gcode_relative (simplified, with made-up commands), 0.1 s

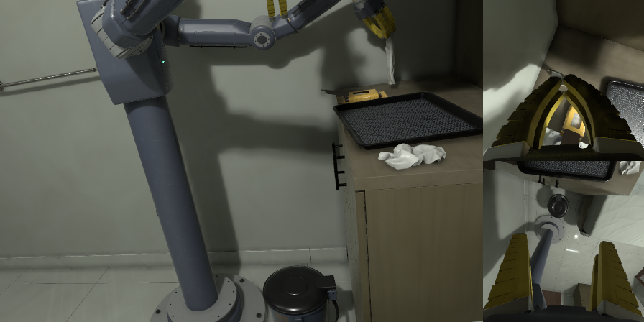R 450 -276 1228, 0 0 -100, -17 -98 0, 110. L 886 25 1103, 55 8 -83, 17 -99 2, 0. Camera 269 -1250 1252, 2 93 -37, 98 -9 -18

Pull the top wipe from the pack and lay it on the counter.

T2 G91 G1 X0.7 Y3.0 Z-1.1 A2.4 B0.2 C-2.5 S0.2
